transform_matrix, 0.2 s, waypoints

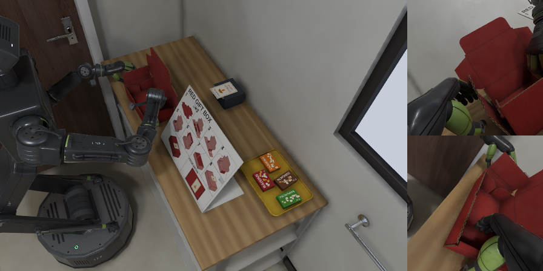R 492 5 25, 6 -15 -99, 8 99 -14, 85, tips 14 -3 125, 21 97 126, 4 97 125, -12 97 121, -28 97 106. L 471 254 70, 64 -21 -74, -75 8 -66, 44, tips 15 -17 124, 21 -75 125, 4 -77 126, -13 -78 122, -27 -80 109. Base. Camera 234 -984 1188, 29 54 -79, 90 -44 3
right matrix: -0.995 0.076 0.057 0.492 0.067 0.987 -0.149 0.005 -0.068 -0.144 -0.987 0.025; gripper: 0.085; thumb: 0.014 -0.003 0.125; index: 0.021 0.097 0.126; middle: 0.004 0.097 0.125; ring: -0.012 0.097 0.121; little: -0.028 0.097 0.106
left matrix: -0.198 -0.746 0.636 0.471 -0.974 0.080 -0.210 0.254 0.106 -0.661 -0.743 0.070; gripper: 0.044; thumb: 0.015 -0.017 0.124; index: 0.021 -0.075 0.125; middle: 0.004 -0.077 0.126; ring: -0.013 -0.078 0.122; little: -0.027 -0.080 0.109
base: 0.000 0.000 0.000

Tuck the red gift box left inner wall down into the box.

right matrix: -0.996 0.072 0.052 0.490 0.062 0.982 -0.177 0.004 -0.064 -0.173 -0.983 0.017; gripper: 0.087; index: 0.023 0.100 0.125; middle: 0.003 0.097 0.125; little: -0.028 0.098 0.106
left matrix: -0.224 -0.752 0.620 0.478 -0.974 0.148 -0.173 0.235 0.039 -0.642 -0.765 0.081; gripper: 0.045; index: 0.022 -0.077 0.125; little: -0.027 -0.079 0.109
